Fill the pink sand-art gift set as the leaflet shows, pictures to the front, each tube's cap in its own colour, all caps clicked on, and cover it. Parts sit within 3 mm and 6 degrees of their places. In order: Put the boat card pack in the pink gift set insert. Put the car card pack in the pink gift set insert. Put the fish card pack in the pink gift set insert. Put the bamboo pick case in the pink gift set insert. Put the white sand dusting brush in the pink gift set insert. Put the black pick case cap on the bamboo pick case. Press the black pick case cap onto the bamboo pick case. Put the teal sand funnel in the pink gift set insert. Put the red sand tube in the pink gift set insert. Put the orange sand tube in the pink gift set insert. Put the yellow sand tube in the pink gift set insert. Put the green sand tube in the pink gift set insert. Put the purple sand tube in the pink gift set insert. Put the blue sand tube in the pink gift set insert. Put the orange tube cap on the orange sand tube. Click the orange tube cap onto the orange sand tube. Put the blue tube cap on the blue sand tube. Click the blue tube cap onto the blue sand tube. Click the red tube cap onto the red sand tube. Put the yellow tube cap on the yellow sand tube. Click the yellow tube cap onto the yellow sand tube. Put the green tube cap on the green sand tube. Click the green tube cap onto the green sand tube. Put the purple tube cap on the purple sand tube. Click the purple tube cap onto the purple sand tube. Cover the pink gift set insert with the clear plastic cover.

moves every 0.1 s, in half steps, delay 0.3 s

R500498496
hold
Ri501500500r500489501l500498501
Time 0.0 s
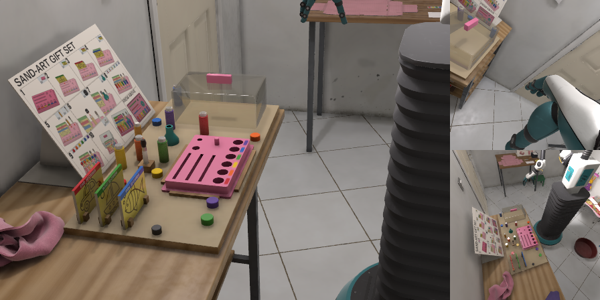C529 R565618656500600500407500537096t515488623i521606624m504606625r487607622l472604602e630511683

Ri502500500m501500500r500458494l502476507
Ri502500500m502500500r502437467l506446496
Rm502500500r503451448l507440468
Rr502479458l505463455
Rl501490466
hold
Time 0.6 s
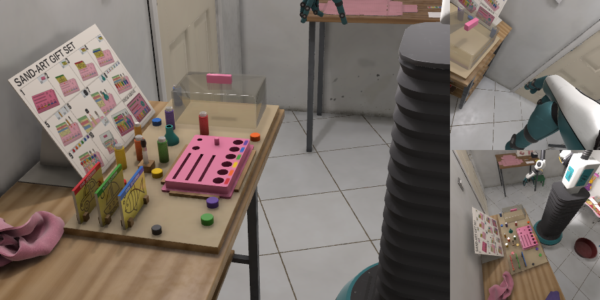C529 R565618655500600500407500537096t515488623i523605624m505606625r489549601l476561605e630511683

Rr500500498l500502495
R498490498r500500498l500501497
R500476498r500500498l501500498e508486504
R500462496r500500498e504470504
R500456496r500500498e500460504
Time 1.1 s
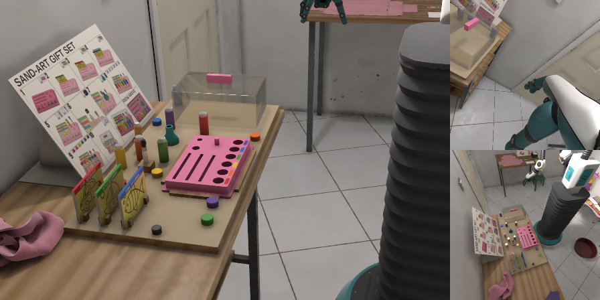C529 R565618655500600500407500537096t515488623i523606624m506606625r490540570l478539561e630511683

R500468496e498470504
R500484498r500501499e502488506
hold
hold
hold
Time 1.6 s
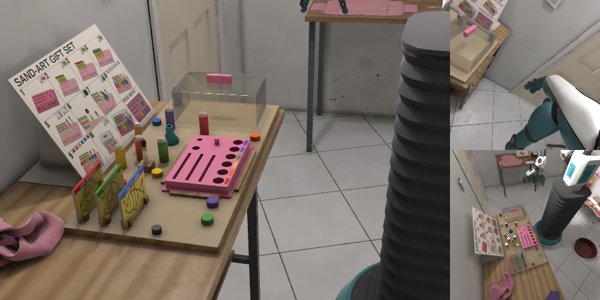C529 R565610655500600500407500537096t515488623i523606624m506606625r490539567l479539560e630503683

hold
hold
B500501501
B501506503
B502513505
B503520508
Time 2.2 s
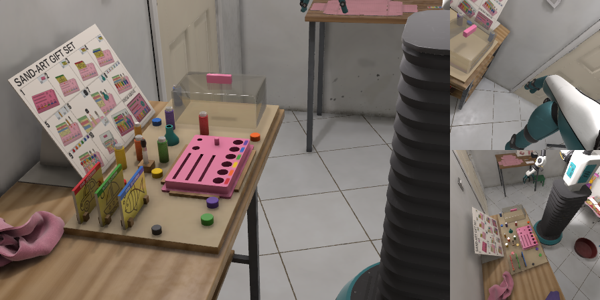C529 R565610656500600500407500537096t515488623i523606624m506606625r490540567l479539560e630503683

R494496490 B504528512
B506534515
B507541518
B507547520
B507552522
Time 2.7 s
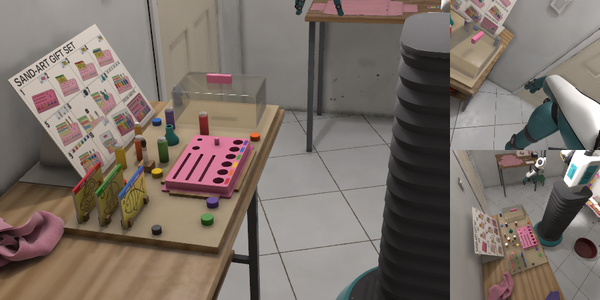C529 R559610647500600500406500535096t515488623i523606624m506606625r490540567l479539560e622502674

B508557525
B509560527
B509565529
B509568530
B510570530
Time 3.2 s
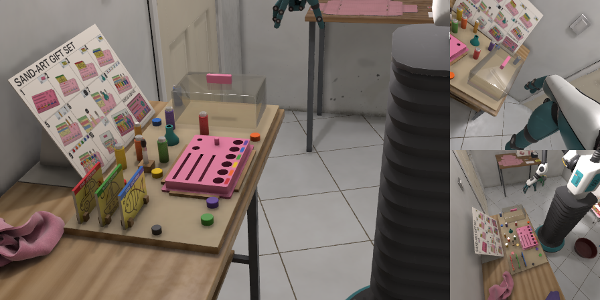C529 R541610617500600500404500527096t515488623i523606624m506606625r490540567l479539560e602502651

B510572531
B510573532
B510571531
B510571531
B509569530
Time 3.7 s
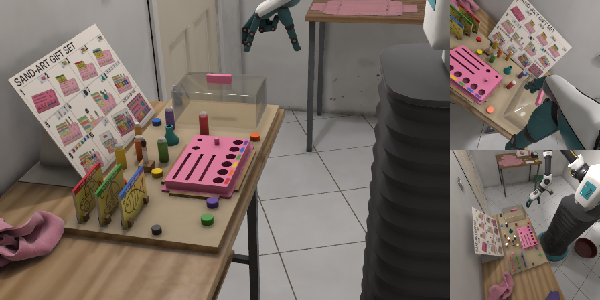C529 R519610573500600500401500516096t515488623i523606624m506606625r490540567l479539560e576503613

B509568529
B509563527
B509559526
B508556525
B507551523
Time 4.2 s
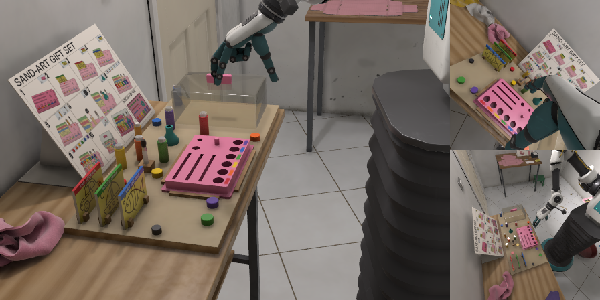C529 R502610526500600500400500505096t515488623i523606624m506606625r490540567l479539560e555503573

B507545520
B506539517
B505533514
B504526511
B503519508
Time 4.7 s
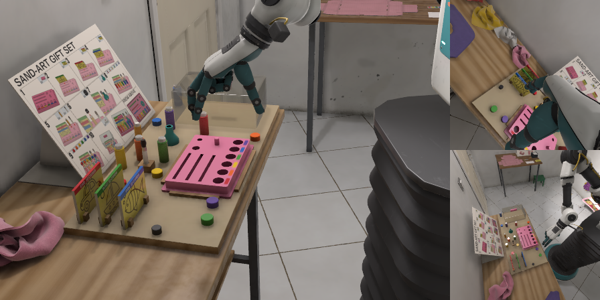C529 R492610488500600500400500496096t515488623i523606624m506606625r490540567l479539560e541503540

B502512505
hold
hold
hold
hold
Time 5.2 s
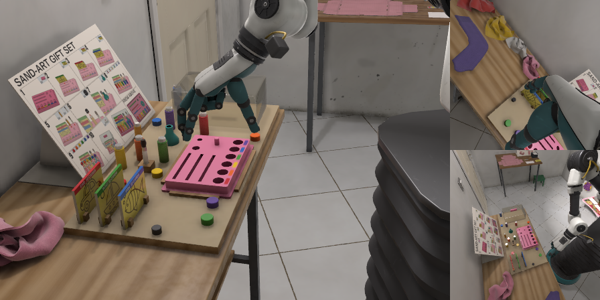C529 R489610471500600500400500492096t515488623i523606624m506606625r490540567l479539560e536504525

R498494496
R494490498502502504500
R488486506502502506500
R484484514500504508500
R477480521500504510500
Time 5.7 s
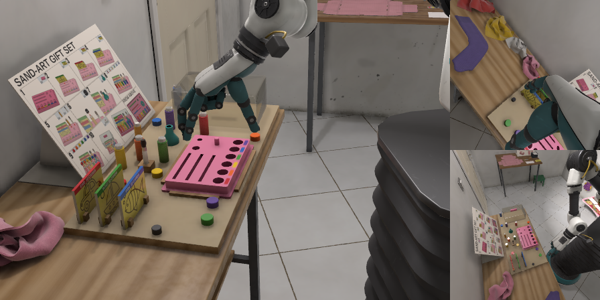C529 R489610472500600500400500492096t515488623i523606624m506606625r490540567l479539560e536503525

R475476527500506514500
R471472531502508516500
R471468535502510516500
R469466541504512516500
R469466547504512518500
